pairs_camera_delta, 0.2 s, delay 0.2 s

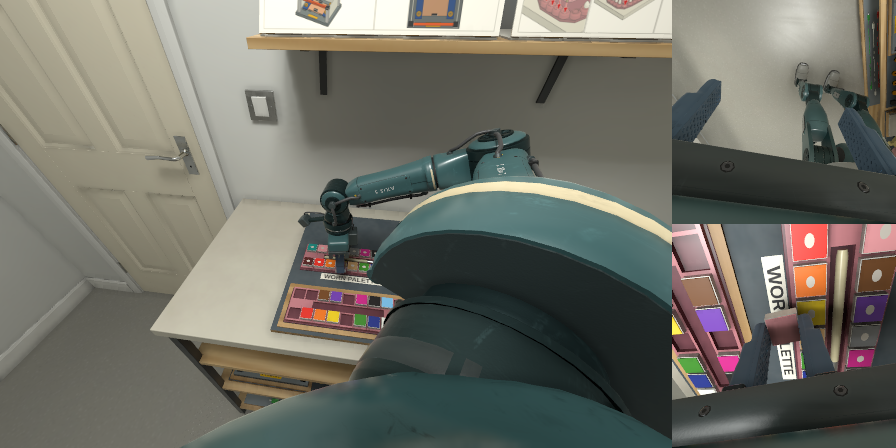R 12 106 679, 5 80 60, 3 -60 80, 27. L -466 282 33, 0 75 66, 62 -52 59, 110. Base. Head -52 41. Camera 591, 0 -75 -66

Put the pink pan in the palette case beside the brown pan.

R: position x=-63 y=+39 z=-43 rotation rx=-1.4 ry=+4.8 rz=+2.4 grip=-27 | L: position x=+0 y=+0 z=+0 | base forward=+0 left=+0 turn_left=+0.0
